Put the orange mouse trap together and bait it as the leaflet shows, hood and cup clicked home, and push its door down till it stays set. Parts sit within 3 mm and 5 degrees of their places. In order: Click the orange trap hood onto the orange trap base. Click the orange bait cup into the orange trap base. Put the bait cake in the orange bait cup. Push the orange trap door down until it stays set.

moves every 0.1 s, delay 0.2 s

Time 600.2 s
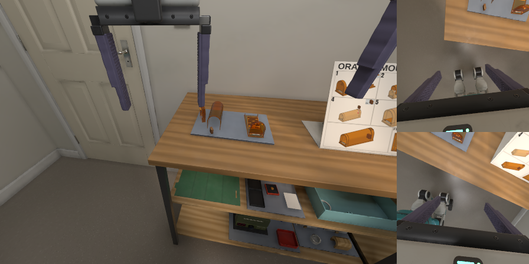C536 R577529315500600500600500509128e608488252 L482538323500600500600500510128e430485271 E494536

hold
B502500497
B507500488
B515500475
R501501501 B522499462
L501501501 B528499452
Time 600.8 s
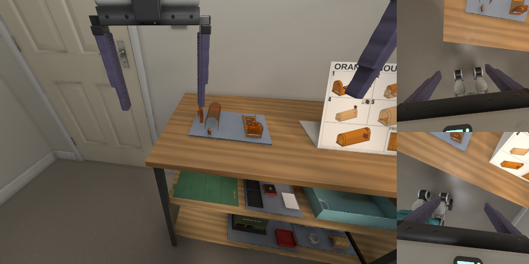C536 R577529315500600500600500509128e608488253 L482538323500600501600500510128e429485269 E494536

B534498443
R501500499 L501500500 B539498435
B542497430
B543497426
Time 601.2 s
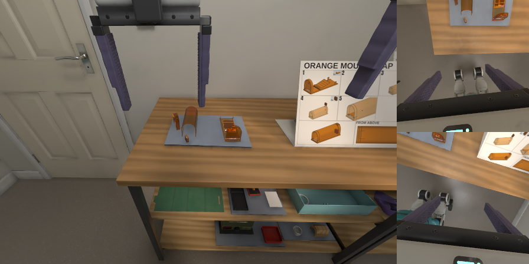C536 R577529315500600500600500509128e609489252 L482538323500600500600500510128e430485271 E494536

L501500500 B544497424
B544497425
B542497428
B539497433
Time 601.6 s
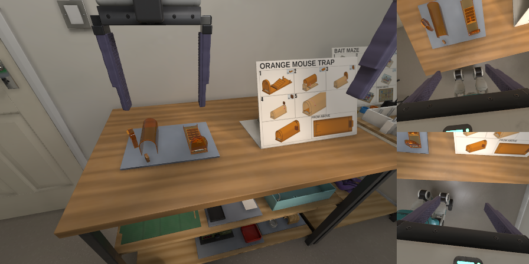C536 R577529314500600500600500509128e609489252 L482538323500600500600500510128e430485271 E494536

B535498439
B531499448
B525499458
R499500500 L499500500 B518499469
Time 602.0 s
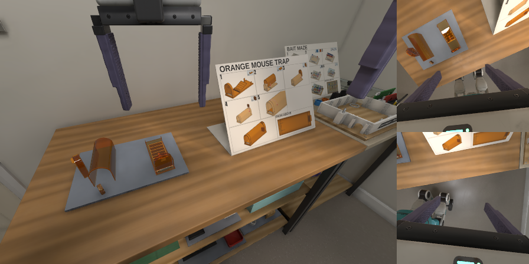C536 R577529314500600500600500509128e609489252 L482538323500600500600500510128e430485271 E494536

B511499481
L499499499
R499499500
hold
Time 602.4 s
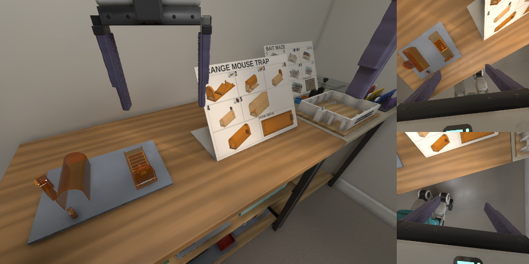C536 R577529315500600500600500509128e609489252 L482538323500600500600500510128e430485271 E494536

hold
hold
E503500
E522501
E552503
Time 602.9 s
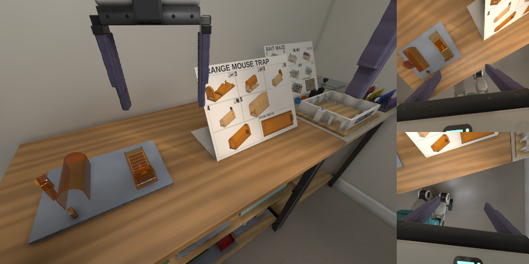C536 R577529315500600500600500509128e608488252 L482538323500600500600500510128e430485271 E494536

E582504
E597505
E591504
E565503
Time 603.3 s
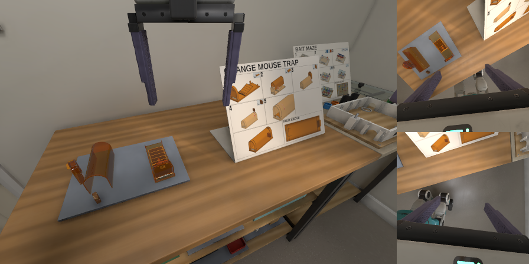C537 R594529294500600500599500486128e610488226 L503538325500600500599500487128e441485286 E507537

hold
hold
hold
hold
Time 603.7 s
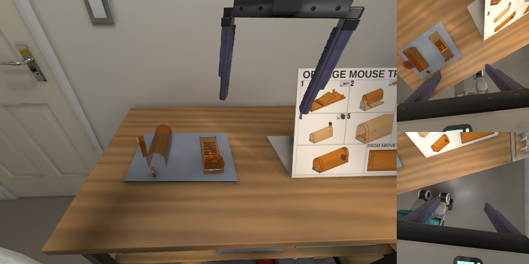C537 R607529265500600500591500459128e604488195 L529538319500600500592500460128e458484299 E523537

hold
hold
L488508509500498500460
L474516518500495500460
L466520524500494500460
